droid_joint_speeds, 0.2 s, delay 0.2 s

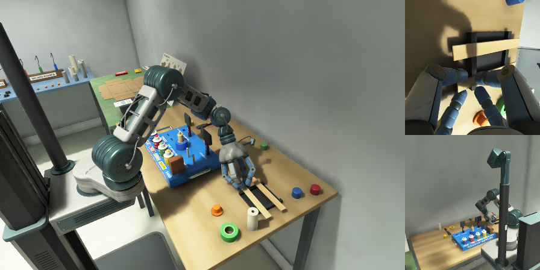R joints 61 -78 44 99 48 40 124, 529 -234 33, -2 -60 -80, -73 -54 42, 23, tips 0 -24 158, 18 0 155, 0 18 155, -27 0 158. Torso joints 573. Base. Camera 132 -776 676, 35 77 -53, 88 -46 -8

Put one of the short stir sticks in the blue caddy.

[-0.07, 0.06, -0.27, 0.02, 0.18, 0.17, -0.25, 0.99, 0.000, 0.010, -0.005, -0.015, 0.000, -0.010, 0.000, -0.015, -0.010, 0.015, 0.000, -0.010, 0.000, 0.000, 0.000, 0.00]
